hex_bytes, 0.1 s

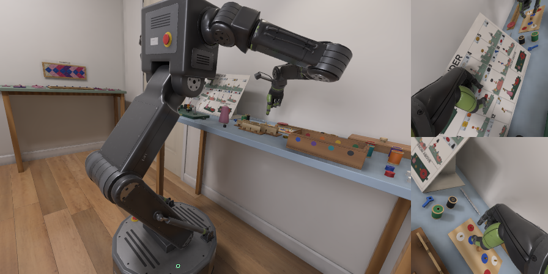R 343 123 987, -4 100 5, 31 -3 95, 16, tips 15 25 125, 15 69 125, 6 43 74, -10 40 66, -21 39 59. L 15 10 1318, 0 100 1, -99 0 -11, 13, tips 15 -27 124, 15 -67 125, 6 -44 74, -10 -41 66, -21 -40 60. Base. Camera 1005, 3 28 96, 100 -9 0

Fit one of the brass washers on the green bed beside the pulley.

69782E7FE7F47FF8F2D308008008008008008008008008008008008008008008008037FE7FF800800800DEA800800800800800800800800800800800800800800800800800800
